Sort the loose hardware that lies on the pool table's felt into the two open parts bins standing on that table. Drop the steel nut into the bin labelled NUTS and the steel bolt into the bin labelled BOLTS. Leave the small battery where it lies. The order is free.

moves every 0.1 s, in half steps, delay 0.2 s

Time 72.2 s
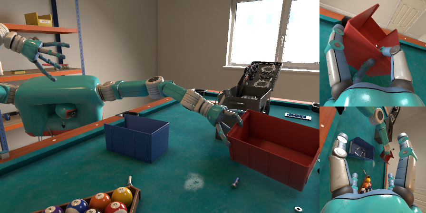C516 R407517462582546535551469420126t500427623i572500623m500572623r428500623e312542462 L574571428576533444496416446002t500511611i578500620m500496602r415500616e497553520

Re510510501 Le503522501
Re511508503 Le503520501
Re512510505 Le502522499
Re512510505 Le504524498
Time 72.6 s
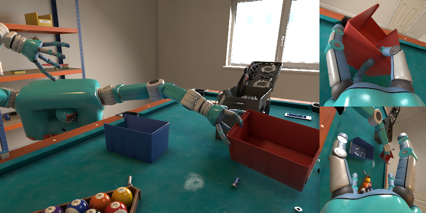C516 R407517462582546535551469420126t500427623i572500623m500572623r428500623e314544462 L574571428576533444497416446002t500511611i578500620m500496602r415500616e498557521

Re512510505 Le504524498
R498496505e508508507 Le503522496
Re506508503 L499494503
R497498499 L501498502e504516498
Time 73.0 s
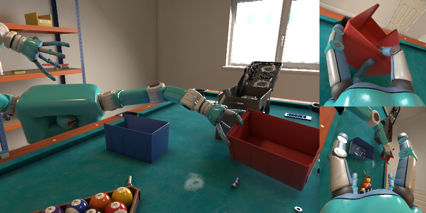C516 R407518462582546534551469420126t500427623i572500623m500572623r428500623e317545463 L574572428576533444497416446002t500511611i578500620m500496602r415500616e498561520

hold
hold
hold
Re495502496 L498494501e500500496
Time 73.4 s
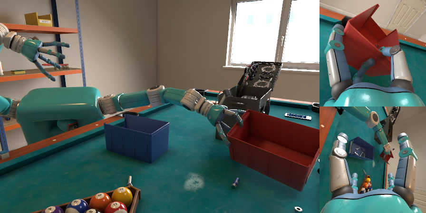C516 R407517462582546534551469420126t500427623i572500623m500572623r428500623e318546464 L575572428576533444497416446002t500511611i578500620m500496602r415500616e498563520

Le503502496
E472500
hold
R499498503 L499494503
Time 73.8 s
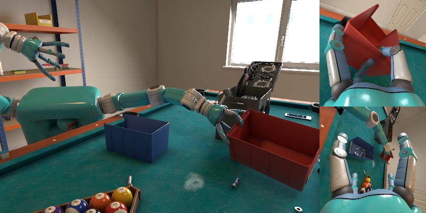C516 R407517462582546534551469420126t500427623i572500623m500572623r428500623e318546464 L574572428576533444497416446002t500511611i578500620m500496602r415500616e498563520

hold
hold
hold
L496492493499504496500
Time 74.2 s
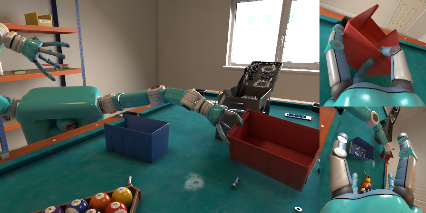C516 R407517462582546534551469420126t500427623i572500623m500572623r428500623e318546464 L574572428576533444497416446002t500511611i578500620m500496602r415500616e498563521

L494492487501508494500
L492490481501512494500
L493490483501512494500
L492492481503512493500
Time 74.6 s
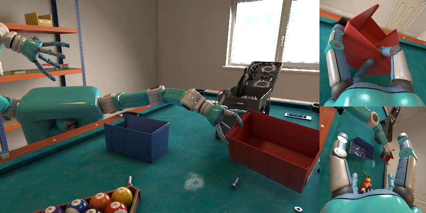C516 R407518462582546534551469420126t500427623i572500623m500572623r428500623e318546464 L573571425573533440491417445002t500511611i578500620m500496602r415500616e498564519

L492492481503514493500
L491492480503514493500
L492490481501514494500
L492490481501512494500
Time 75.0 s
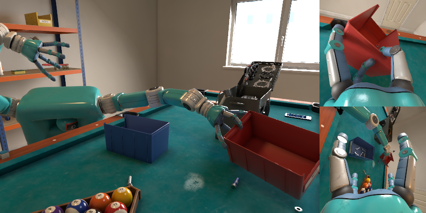C516 R407518462582546534551469420126t500427623i572500623m500572623r428500623e318546464 L572571421569532435484419443002t500511611i578500620m500496602r415500616e496564516

L493492483501512494500
L493496483503512493500
L497500485501510494500
L499502488501506497500
